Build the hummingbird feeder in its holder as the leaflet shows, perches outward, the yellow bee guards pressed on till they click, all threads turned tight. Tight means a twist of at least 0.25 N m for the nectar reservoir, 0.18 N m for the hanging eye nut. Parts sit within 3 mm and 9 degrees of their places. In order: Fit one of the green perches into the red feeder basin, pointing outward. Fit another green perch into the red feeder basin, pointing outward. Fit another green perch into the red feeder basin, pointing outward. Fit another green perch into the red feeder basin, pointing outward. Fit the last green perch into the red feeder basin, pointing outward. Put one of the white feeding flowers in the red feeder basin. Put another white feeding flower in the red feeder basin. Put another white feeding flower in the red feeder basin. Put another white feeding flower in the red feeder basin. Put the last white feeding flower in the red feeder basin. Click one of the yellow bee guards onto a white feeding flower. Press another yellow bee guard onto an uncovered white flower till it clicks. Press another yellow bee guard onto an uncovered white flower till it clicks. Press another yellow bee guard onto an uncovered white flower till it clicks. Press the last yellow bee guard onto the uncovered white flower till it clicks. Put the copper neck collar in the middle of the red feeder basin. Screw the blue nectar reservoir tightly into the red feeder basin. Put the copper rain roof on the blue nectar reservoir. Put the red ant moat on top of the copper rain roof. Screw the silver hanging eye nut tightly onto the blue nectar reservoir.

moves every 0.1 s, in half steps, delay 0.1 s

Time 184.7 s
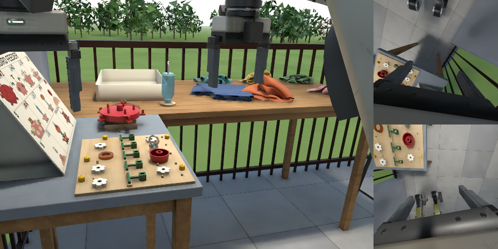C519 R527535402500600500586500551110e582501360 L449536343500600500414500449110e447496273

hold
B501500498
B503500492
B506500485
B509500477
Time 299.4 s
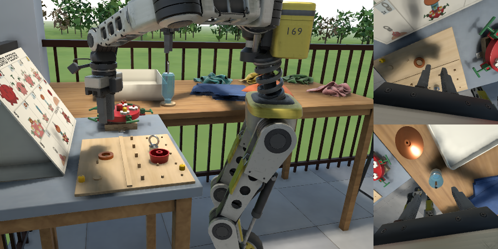C519 R481536580500600500510500600076e534473629 L446573446500600500533500594026e495496400

L491512381e544498461
L491512381
L491510384
L492514390
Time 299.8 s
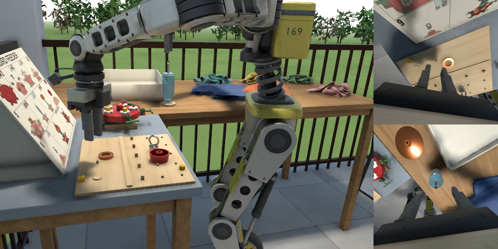C519 R481536580500600500510500600076e534473629 L445576420501600500533500594026e505496392

L492524407
L494536430
L497544459
L499544484
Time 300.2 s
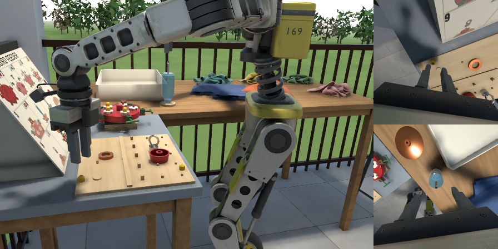C519 R481536580500600500510500600076e534473629 L443582402501600500533500595026e509499390

L499528496
hold
hold
hold
L498510501
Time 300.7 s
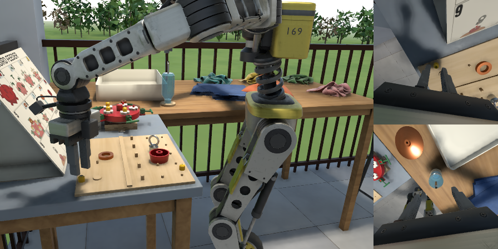C519 R481536580500600500510500600076e533473629 L443586400501600500533500594026e508501390

L498522501
L501526502
L501522502
L500512500
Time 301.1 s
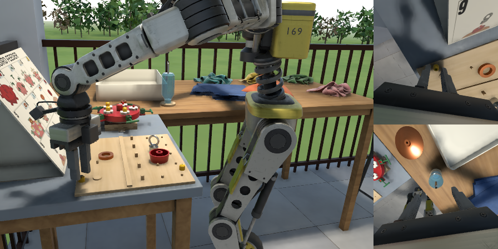C519 R481536580500600500510500600076e533473629 L443590401501600500533500594026e507502391

L500504500
hold
L500500500500500500474
hold
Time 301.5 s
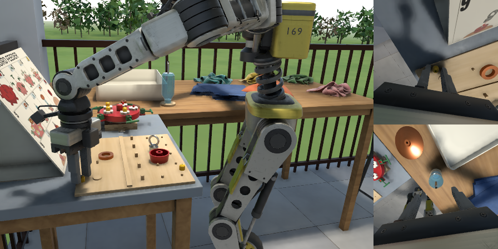C519 R481536580500600500510500600076e533473629 L443592401501600500533500594026e506503392

hold
hold
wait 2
L499476503
L500452512
